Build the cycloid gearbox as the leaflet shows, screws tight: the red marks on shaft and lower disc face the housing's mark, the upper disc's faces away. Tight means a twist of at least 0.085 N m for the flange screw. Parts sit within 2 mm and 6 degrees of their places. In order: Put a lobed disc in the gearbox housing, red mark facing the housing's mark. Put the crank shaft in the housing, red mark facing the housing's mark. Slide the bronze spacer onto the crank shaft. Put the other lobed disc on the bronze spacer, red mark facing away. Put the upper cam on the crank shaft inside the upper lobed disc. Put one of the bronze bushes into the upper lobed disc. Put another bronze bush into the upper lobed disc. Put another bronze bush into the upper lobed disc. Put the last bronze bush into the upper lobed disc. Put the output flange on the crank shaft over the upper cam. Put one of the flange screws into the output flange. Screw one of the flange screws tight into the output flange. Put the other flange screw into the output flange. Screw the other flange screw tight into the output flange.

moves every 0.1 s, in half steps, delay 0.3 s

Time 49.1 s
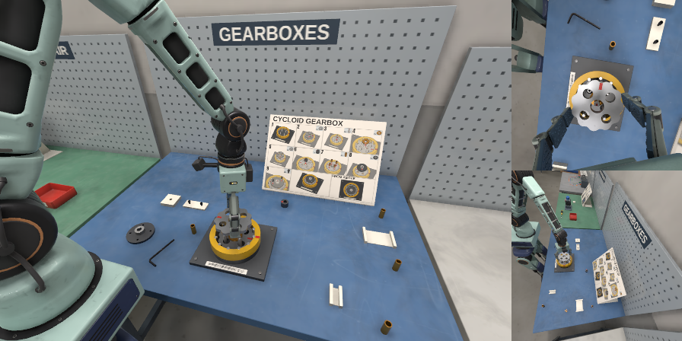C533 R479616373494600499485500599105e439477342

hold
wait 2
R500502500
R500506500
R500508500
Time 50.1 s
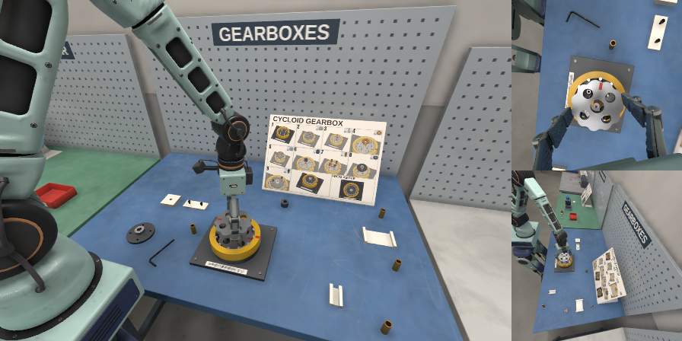C533 R479619373494600499485500599105e440478344

R500506500
R499508498
R499508498
R500508500
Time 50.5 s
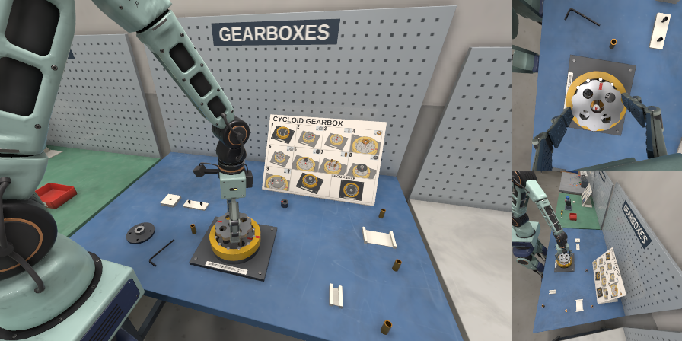C533 R479621373494600499485500599105e442479345

R500508500
R500506500e514504495
R500506500
R502508499
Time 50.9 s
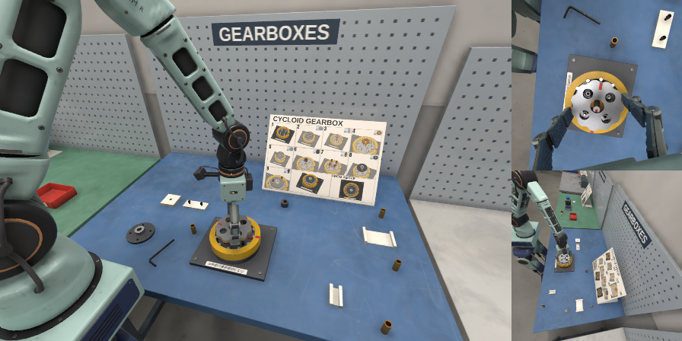C533 R478623373494600499485500599105e443480346

R500508500
R500508500
R500506500
hold
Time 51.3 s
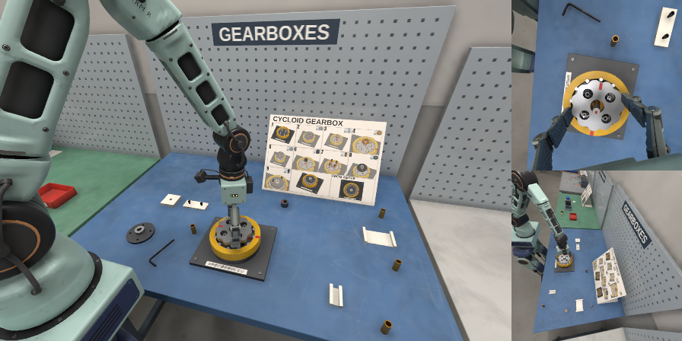C533 R479625373494600499485500599105e446481346

R500500500500500500500
hold
hold
R500500500500500500510
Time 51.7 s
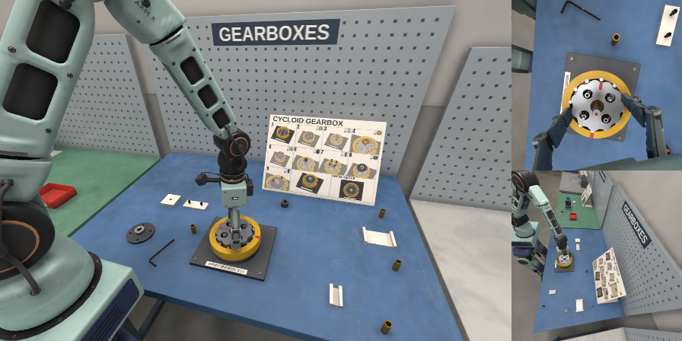C533 R479627373494600499485500599105e447482347

R500500500500500500507
hold
hold
hold
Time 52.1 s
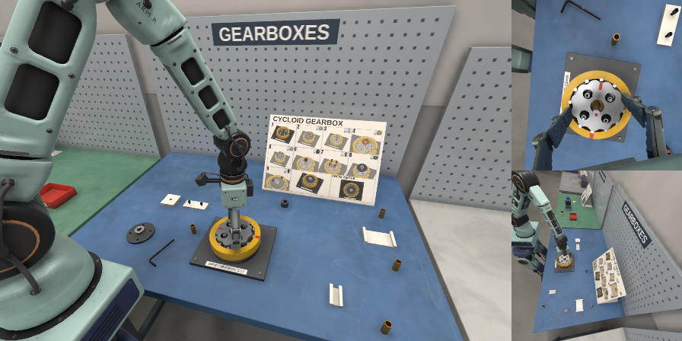C533 R479628373494600499485500599108e447482347

hold
hold
hold
R500482500
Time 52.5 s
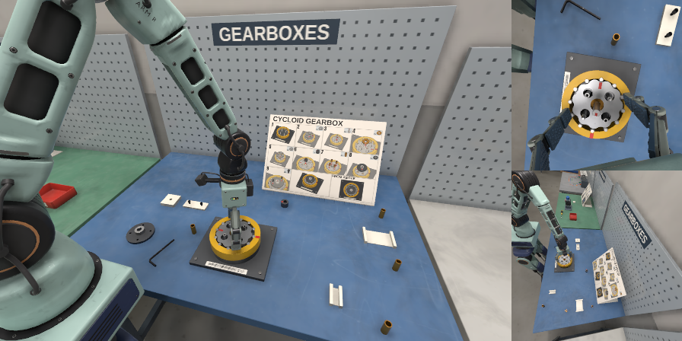C533 R479628373494600499485500599113e447482347

R500466500
R500452500
R502450503
R514450517
R525456529500504500460
